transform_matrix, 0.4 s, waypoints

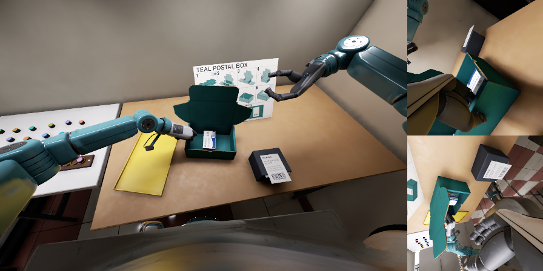R 500 -269 1157, 29 96 0, -73 22 -65, 34, tips 15 22 125, 21 71 126, 4 71 125. L 486 27 902, 36 -15 -92, 16 98 -10, 4, tips 16 -35 124, 22 -53 126, 4 -55 125. Base. Head -6 54. Camera 121 -7 1417, 59 -6 -81, -10 -99 0
right matrix: 0.620 -0.729 0.292 0.500 -0.188 0.223 0.956 -0.269 -0.762 -0.648 0.001 1.157; gripper: 0.034; thumb: 0.015 0.022 0.125; index: 0.021 0.071 0.126; middle: 0.004 0.071 0.125
left matrix: -0.918 0.163 0.361 0.486 0.115 0.982 -0.151 0.027 -0.379 -0.097 -0.920 0.902; gripper: 0.004; thumb: 0.016 -0.035 0.124; index: 0.022 -0.053 0.126; middle: 0.004 -0.055 0.125
base: 0.000 0.000 0.000
head: -0.101 0.941

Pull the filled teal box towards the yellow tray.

right matrix: 0.620 -0.729 0.292 0.500 -0.189 0.223 0.956 -0.269 -0.762 -0.648 0.001 1.157
left matrix: -0.917 0.177 0.359 0.485 0.128 0.979 -0.156 0.047 -0.379 -0.097 -0.920 0.902; gripper: 0.000; thumb: 0.018 -0.061 0.114; index: 0.019 -0.035 0.117; middle: 0.004 -0.046 0.121
